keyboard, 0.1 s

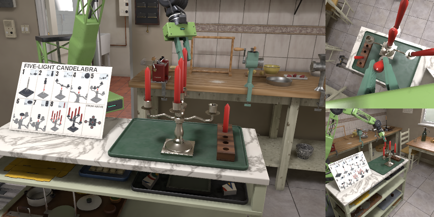R 83 191 1024, 19 89 -42, -92 0 -40, 19. Base. Camera 511, 0 34 94, 100 -1 0

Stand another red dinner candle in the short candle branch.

> f4 x5
